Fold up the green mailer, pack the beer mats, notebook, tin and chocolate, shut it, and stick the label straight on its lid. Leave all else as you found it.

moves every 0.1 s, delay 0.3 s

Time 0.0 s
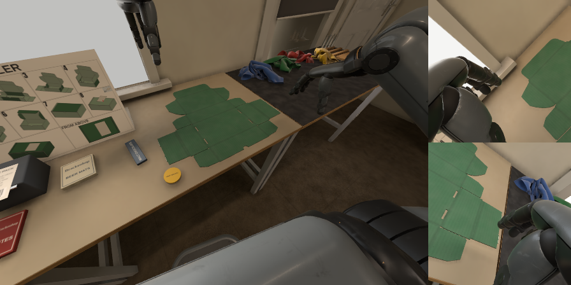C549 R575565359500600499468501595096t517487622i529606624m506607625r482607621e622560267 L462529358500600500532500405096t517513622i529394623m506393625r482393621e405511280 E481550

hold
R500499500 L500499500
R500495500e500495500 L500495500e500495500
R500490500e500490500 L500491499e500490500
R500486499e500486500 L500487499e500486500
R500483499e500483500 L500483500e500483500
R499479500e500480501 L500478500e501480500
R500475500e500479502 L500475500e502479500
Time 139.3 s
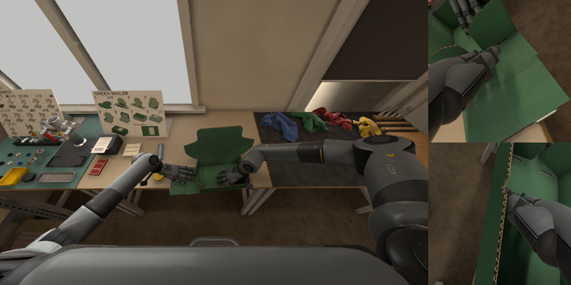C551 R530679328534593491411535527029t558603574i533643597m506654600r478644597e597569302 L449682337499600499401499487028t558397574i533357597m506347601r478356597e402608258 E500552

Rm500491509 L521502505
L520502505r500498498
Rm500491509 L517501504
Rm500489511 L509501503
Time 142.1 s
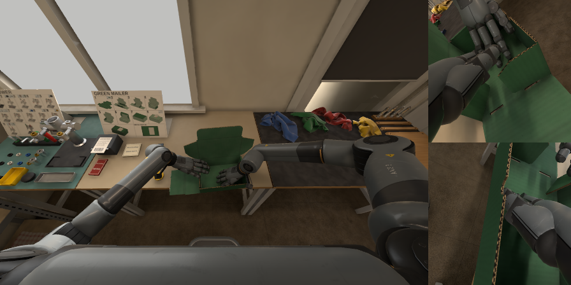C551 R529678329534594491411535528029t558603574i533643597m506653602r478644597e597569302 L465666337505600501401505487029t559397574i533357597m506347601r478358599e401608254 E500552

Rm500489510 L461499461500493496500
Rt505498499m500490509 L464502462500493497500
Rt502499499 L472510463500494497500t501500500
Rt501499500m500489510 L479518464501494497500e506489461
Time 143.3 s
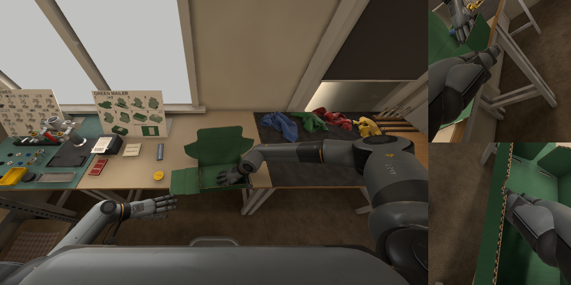C551 R530679329534593491411535528028t557603573i533643597m506653601r478644597e597569302 L433680290519598508410520462028t557396574i533357597m506347601r478355597e398592205 E500552

Rt497501500m500488512 L500505501t498499500
Rt499501500 L499524503501500497500t498499500
Rt501499500 L499543504502500495500t499500500
Rt502499500 L498551504502500495500t499500500
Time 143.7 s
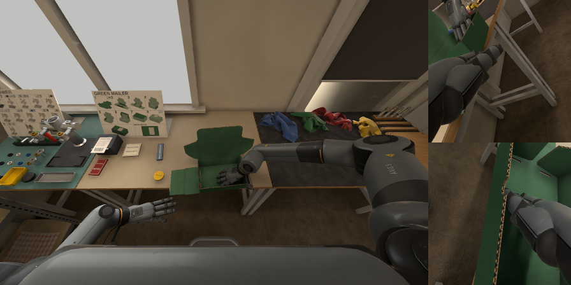C551 R529679329534594491411535528028t558603574i533643597m506653601r478644597e597569302 L433681290519598508410520462029t561398574i533357597m506347601r478355597e398593205 E500552

Rt499500500i500501499 L498547505502500496500
L498527512501500498500t499500500
Ri500499500 L498508519
Rt501500500i500500499 L498501521
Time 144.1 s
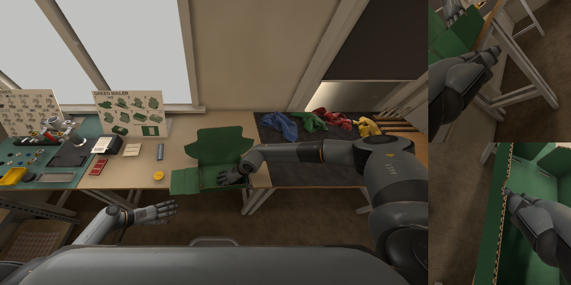C551 R530679329534594491411535528029t558603574i533643597m506653601r478644597e597569302 L433698291525596510411528463029t559397574i533357597m506347601r478355597e404604214 E500552

Rt501500500i500499500 L498498520
L498488513
Ri500500501 L499477506500500500500
Rt501500500 L500472503r500503502
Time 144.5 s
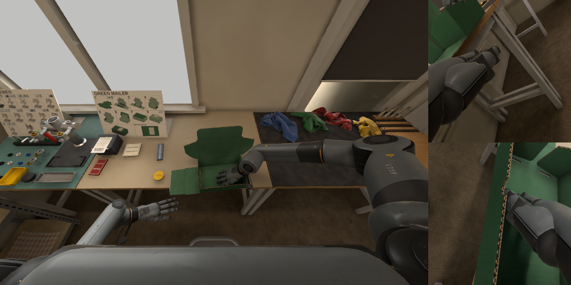C551 R530679329534594491411535528028t558603574i533643596m506653601r478644597e597569302 L432703299527596511412529463029t558397574i533357597m506347601r478355597e404607222 E500552

L502470505r500503503
L507468509500502499500r500501500
L513467511500503498500r500497496
Rt499500500i500499501 L516467511501505497500r500496495
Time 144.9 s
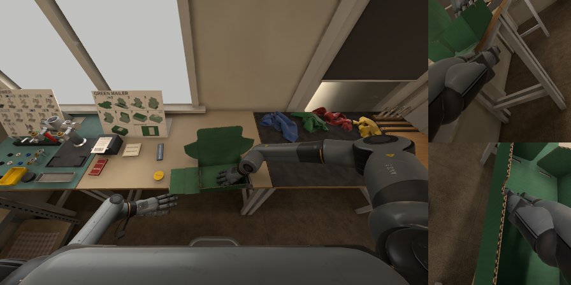C551 R530679329534594491411535528028t558603574i533643596m506653601r478644597e597569302 L432692302526596511412529463029t558397574i533357597m506347601r478358600e400603218 E500552

L520468510501506496500r500497496
Rt501500500 L525471509501506495500r500498498
L529476508501507494500
Rt499500500i500501499 L531484507502506494500r500499499
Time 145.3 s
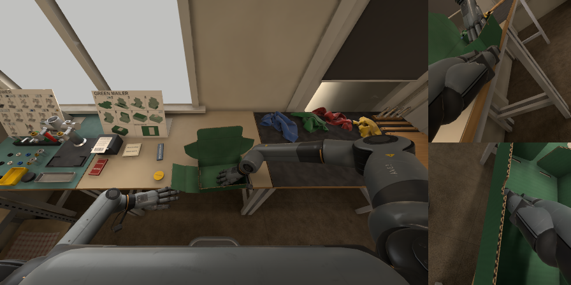C551 R530679329534594491411535528028t558603574i533642597m506653601r478644597e597569302 L438678305530595510410531469029t558397574i533357597m506347601r478357598e397600218 E500552

Rt500499500 L531491505502504494500r500498498
Rt499500500 L530495503501503494500
L523497502501502495500
Rt503499500 L498501498500499502500r500498498
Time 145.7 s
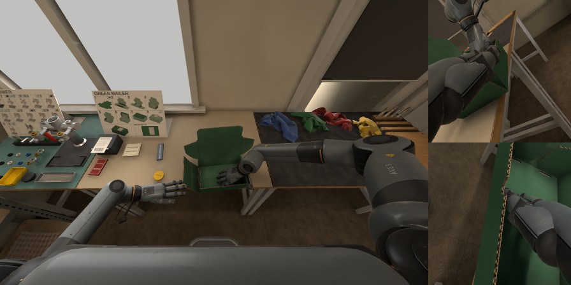C551 R530679328534594491411535527028t558603574i533643597m506653601r478644597e597569302 L450669308538592509411539477029t558397574i533357597m506347601r478357597e398602221 E500552

Rt501500500i500500499 L475504492498496508500r500499499
Rt500501500 L466505488497494510500
Ri500500499 L469503486497494510500
Rt500501500i500500501 L479501481497494510500r500501501
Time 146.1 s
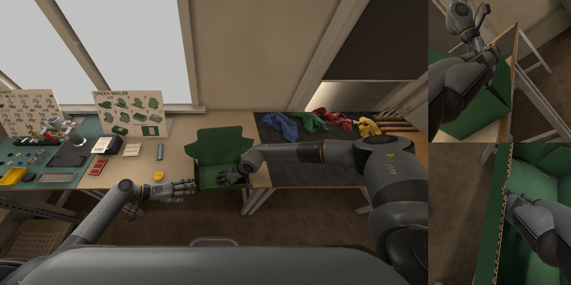C551 R529679328534594491411535527028t557603574i533643597m506653601r478644597e596569302 L454668307539592510411540478029t558397574i533357597m506347601r478354595e398601219 E500552

Rt501499500i500500501 L487499476497493509500
Rt499500500 L491497473497492508500r500501501
Rt501500500i500499500 L492497475497492507500
Rt494502500 L495499486
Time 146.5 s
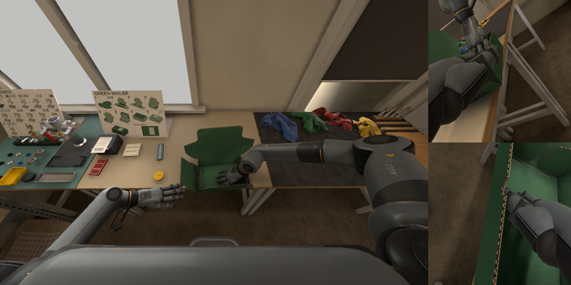C551 R530679329534594491411535528029t558603574i533643596m506653601r478644597e597569302 L443669300524597508409526467029t558397574i533357597m506347601r478355596e396593209 E500552

Rt501500500
Rt498501500i500502498 Lt500499500
Rt499500500
Rt498501500
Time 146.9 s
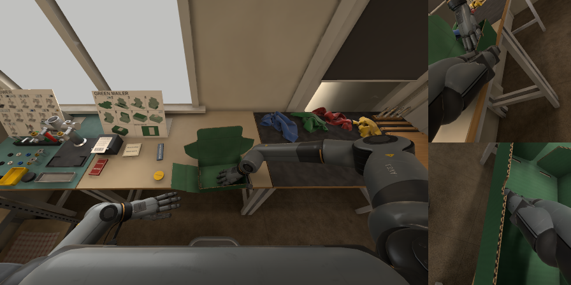C551 R530679329534593491411535528027t558603574i533640600m506653601r478644597e597569302 L439668291516598507411518459029t558397574i533357597m506347601r478356597e396588202 E500552

Rt501499500i500502497 Lt510508504i499505506m500503503r500501501
Ri500502497 L500500501t522533521i498513513m500512511r501507507
Rm500488512 Lt514563539i497528523m500527519r502517515
Rt499500500i500502498 Lt480585545i497529520m500535517r502522517
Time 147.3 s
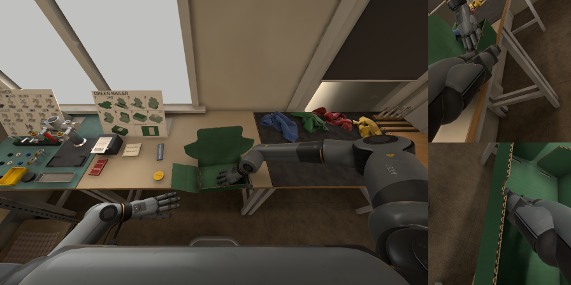C551 R530679329534594491411535527028t557604574i533643597m506653601r478644597e597569302 L439668291516598507411517459028t559397574i533357597m506347601r478356597e396588202 E500552

Lt442586530m500530512r502523515
Rt501500500 Lt449556512i499512506m500518505r502517509
Ri500502498 Lt470531498m500509502r501514506
Lt487511497r501509503
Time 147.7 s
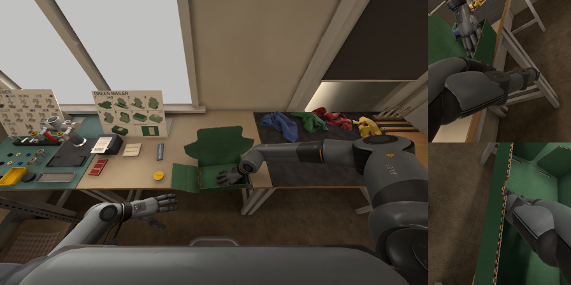C551 R530679329534594491411535527028t557603574i533643597m506653601r478644597e597569302 L439668291516598507411517459070t565469619i530386620m506380622r480375613e396588202 E500552

L498499506t492505498
L489496523501503498500
L479492541501507496500
L475489550501508495500
